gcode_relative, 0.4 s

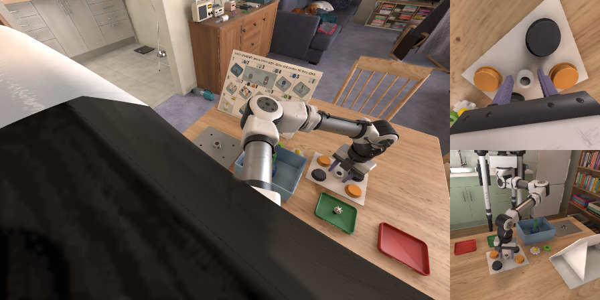R 776 -90 16, 0 0 -100, -30 -95 0, 50. Base. Camera 230 47 588, 49 39 -78, 62 -78 0

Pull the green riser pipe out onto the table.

G91 G1 X-3.7 Y5.1 Z57.6 A0.0 B0.0 C0.0 S37.1
